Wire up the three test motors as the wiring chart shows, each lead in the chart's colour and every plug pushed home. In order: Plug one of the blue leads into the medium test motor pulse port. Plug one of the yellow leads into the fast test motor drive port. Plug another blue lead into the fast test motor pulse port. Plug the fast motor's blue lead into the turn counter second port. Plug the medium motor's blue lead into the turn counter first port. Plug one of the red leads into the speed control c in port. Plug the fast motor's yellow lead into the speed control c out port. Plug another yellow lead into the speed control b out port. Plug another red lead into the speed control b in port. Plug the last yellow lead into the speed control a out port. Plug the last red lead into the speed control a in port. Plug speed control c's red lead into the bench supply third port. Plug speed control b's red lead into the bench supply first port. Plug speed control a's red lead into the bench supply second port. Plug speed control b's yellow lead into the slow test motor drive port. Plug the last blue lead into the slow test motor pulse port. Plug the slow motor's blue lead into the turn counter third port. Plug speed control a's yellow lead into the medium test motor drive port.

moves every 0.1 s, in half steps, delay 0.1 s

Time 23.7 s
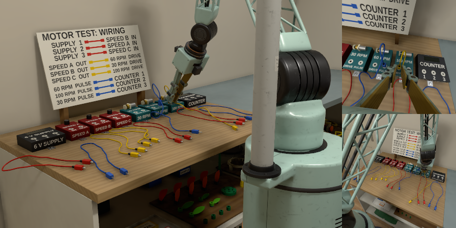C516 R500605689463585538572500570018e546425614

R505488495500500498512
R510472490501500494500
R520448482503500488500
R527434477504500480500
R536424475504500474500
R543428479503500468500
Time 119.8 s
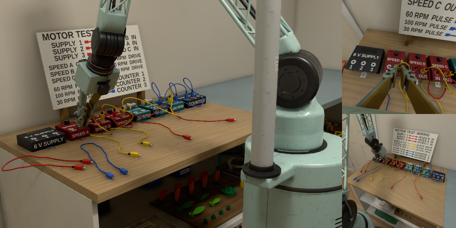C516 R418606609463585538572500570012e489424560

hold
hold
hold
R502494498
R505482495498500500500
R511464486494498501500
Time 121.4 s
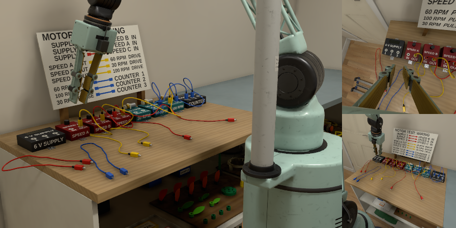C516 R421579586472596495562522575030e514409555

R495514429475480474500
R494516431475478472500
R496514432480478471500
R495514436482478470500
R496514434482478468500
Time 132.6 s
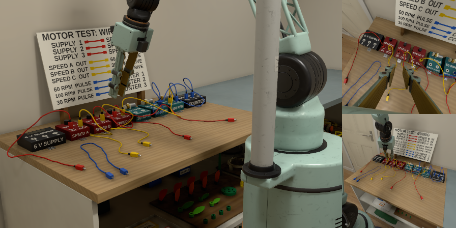C516 R453580613471595513553504585030e531403559

R611516544492494470500
R611514544492494470500
R609514544493494468500
R609518544493494466500
R610520542493494464500
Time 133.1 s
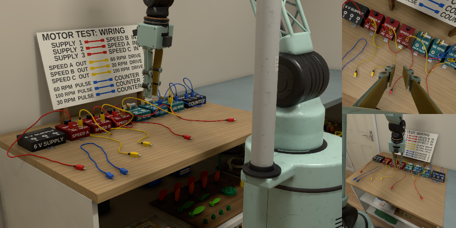C516 R482583624491600504548500588030e537404568

R610524542492494461500
R606530541492492459500
R603534543491490457500
R602534540491490457500
R599534542491490457500
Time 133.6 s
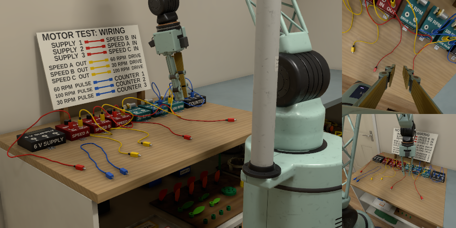C516 R510590635521598496541495591030e533411583

R598534537489488457500
R596534537489488457500
R590534536491488457500
R579532531490486459500
R563532522490482461500
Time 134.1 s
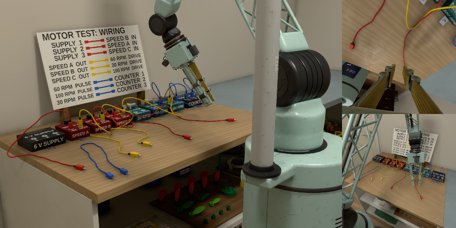C516 R536598646552584489530494595030e525425604

R544532514490480461500
R527534506490478463500
R518534502491476465500
R515530499491478467500
R509522498493482476500
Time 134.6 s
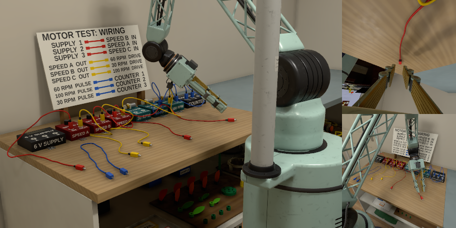C516 R547606649577564492513497599030e509444618

R504516501495488485500
R502506498
R500504500500498498500
hold
hold
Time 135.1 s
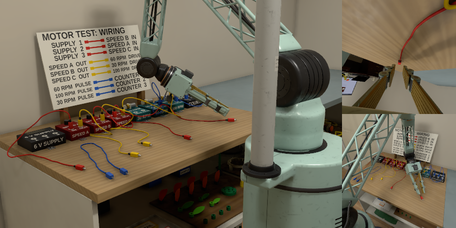C516 R548609649585553497504500600030e501453621

R504506501
R510514500
R516524499
R519528498
R516524499
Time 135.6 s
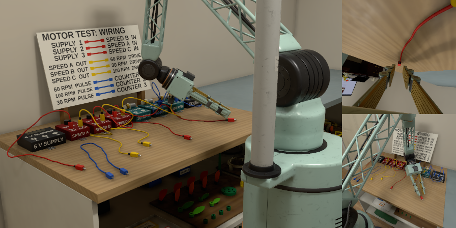C516 R550612649585553497504500600030e501455623

R512516501500500500500
R506508499
hold
hold
hold
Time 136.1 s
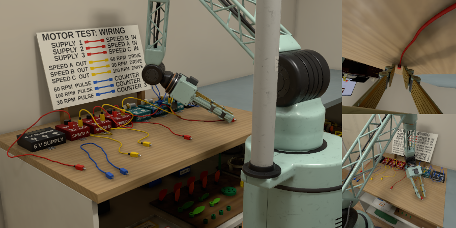C516 R553616649585553497504500600030e501458626

R500500500500500500470
hold
hold
hold
hold
hold
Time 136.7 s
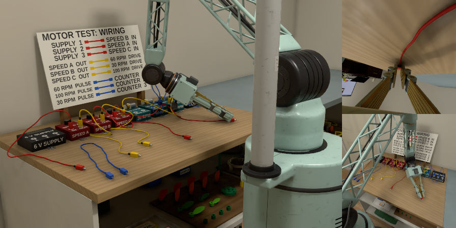C516 R553616649585553497504500600012e501458626

hold
hold
R496494499501502504500
R494486499504506509500
R491472496506514518500
R486460497507518524500
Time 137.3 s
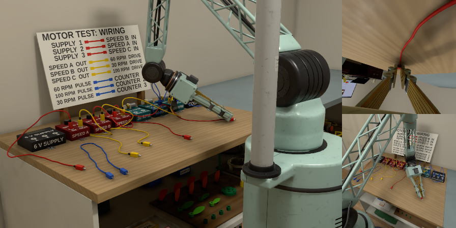C516 R552615649583555496505499600012e502455624

R483452494508522530500
R483450494509522533500
R479450491511522533500
R473454490511522533500
R460462485509522533500
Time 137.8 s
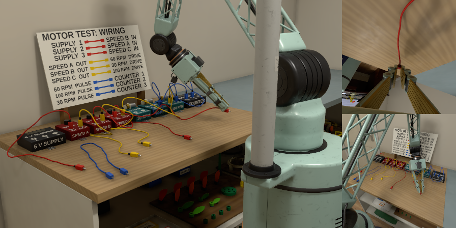C516 R548603647565575489523494597012e520433613

R449472481507520534500
R439476479507518534500
R433478477509518535500
R430480475509518537500
R426480474508518539500
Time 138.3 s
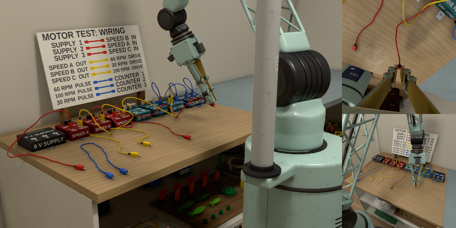C516 R534595642539591488541494591012e533418598

R422478473508516539500
R420476471508516539500
R415474469510516537500
R411474469512516537500
R407472466512516537500
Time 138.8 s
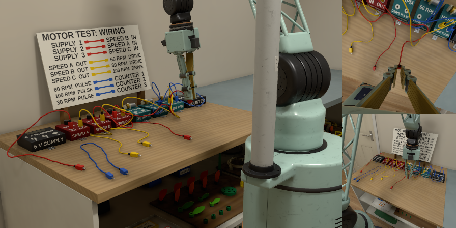C516 R513589635509599494554500584012e541408582

R405470467515516536500
R401472464513512534500
R400474462514510532500
R399480464513508527500
R403486465513506523500
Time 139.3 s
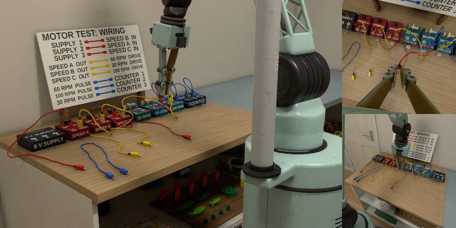C516 R488582625482598509564505577012e544402566

R403492465512506519500
R404490463513506517500
R404490463511504515500
R403488465512502513500
R405486467512504511500
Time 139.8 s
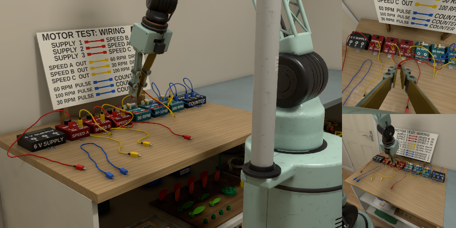C516 R464581616469592522568505574012e536401558

R407484468512504509500
R407482468513504507500
R409484468511504506500
R424488471509502506500
R445488482507502506500
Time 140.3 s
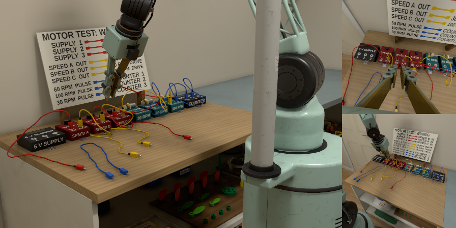C516 R442580608465587534571501570012e524404551

R470490489
R489496496502500502500
hold
hold
hold
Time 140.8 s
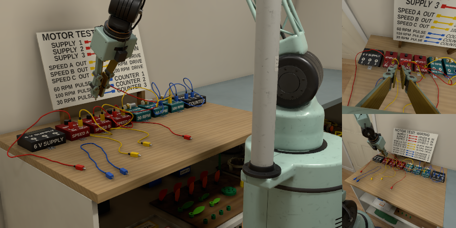C516 R434578605463585538572500570012e520405548

R500500500
hold
R497500497
R487504493
R474506486
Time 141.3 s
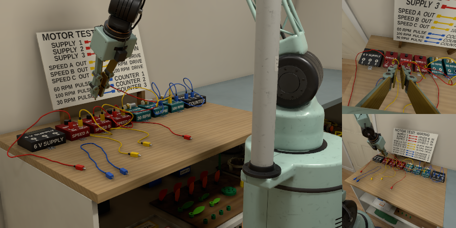C516 R434578605463585538572500570012e520405548

R456510476502500502500
R442512465501498504500
R435514461501498504500
R433512461501498504500
R431512461501498506500
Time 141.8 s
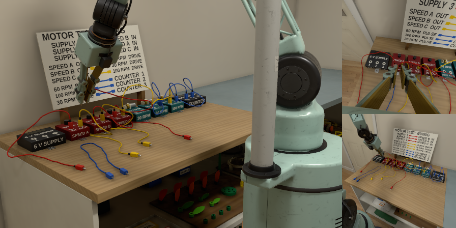C516 R421581597462584539572500570012e511408545

R432516463
R436522472
R443534482
R450546495
R460554504498500500500
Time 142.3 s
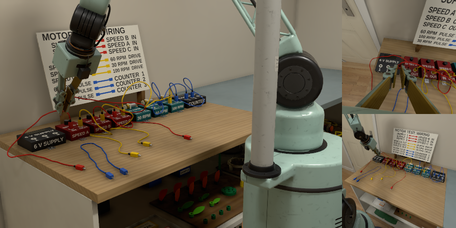C516 R405589590461583539572501570012e497415542

R472558508498500498500
R483552504499498496500
R493534503498498498500
R500520500
hold
